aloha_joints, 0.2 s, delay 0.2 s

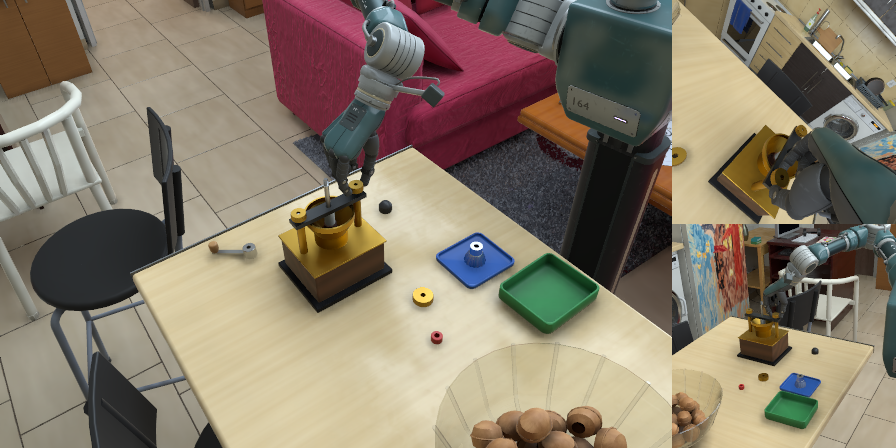R joints 123 59 -117 123 71 -67 68, 512 -175 172, -1 -1 -100, 100 0 -1, 10, tips 16 30 124, 15 65 125, 7 44 67, -10 41 59, -21 40 53. Torso joints 678. Camera 1013 424 796, -45 -59 -67, -76 65 -7
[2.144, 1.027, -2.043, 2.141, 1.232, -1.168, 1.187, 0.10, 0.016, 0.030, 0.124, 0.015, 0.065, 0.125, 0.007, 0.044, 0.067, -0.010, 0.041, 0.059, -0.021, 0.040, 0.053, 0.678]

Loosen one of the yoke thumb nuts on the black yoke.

[2.091, 1.130, -2.006, 2.023, 1.592, -0.906, 0.314, 0.00, 0.016, 0.031, 0.124, 0.015, 0.063, 0.125, 0.007, 0.044, 0.067, -0.010, 0.041, 0.058, -0.022, 0.040, 0.053, 0.679]
